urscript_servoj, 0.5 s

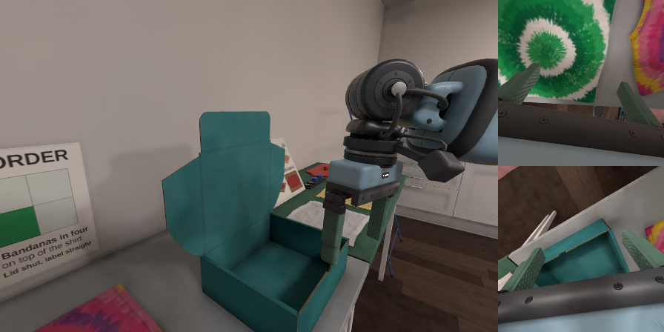R joints 43 112 27 121 -51 102 -133, 341 -374 219, 2 6 -100, 12 99 6, 110. L joints 14 127 38 108 125 -90 37, 452 345 190, 0 0 -100, 0 -100 0, 110. Torso joints 255. Base. Head -42 14. Camera 228 -62 406, 72 -65 -24, -67 -74 0
servoj([0.7559, 1.9500, 0.4656, 2.1123, -0.8844, 1.7839, -2.3160]) # right
rq_move(0) # right
servoj([0.2523, 2.2097, 0.6707, 1.8766, 2.1901, -1.5688, 0.6381]) # left
rq_move(0) # left
set_torso([0.255])
set_base([0.000, 0.000, 0.0000])
set_head([-0.7332, 0.2437])

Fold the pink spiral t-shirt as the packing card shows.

servoj([0.9506, 1.8219, 0.2587, 2.0940, -0.9040, 1.7865, -2.1400]) # right
